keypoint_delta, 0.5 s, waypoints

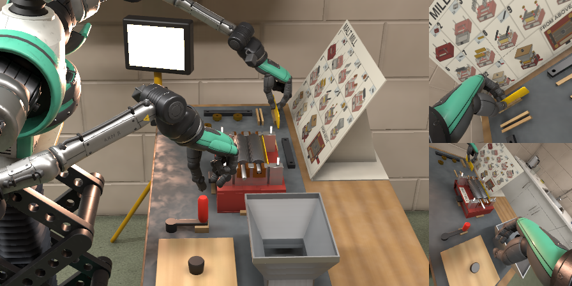R -7 656 1029, 0 100 0, 80 0 60, 18, tips 15 31 124, 23 63 125, 6 64 125, -10 40 66, -21 39 60. L 174 803 1658, -2 100 0, -100 -2 -4, 0, tips 15 -40 125, 23 -54 125, 8 -54 126, -10 -40 61, -21 -40 55. Base. Camera 858, 0 49 87, 100 0 0

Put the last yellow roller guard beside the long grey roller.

R499500500497500497504499503t500501500m501500500r500500500l499500500 L492467482502500501502499501t501483494i499507497m498510495r500499496l500499497 B500500500
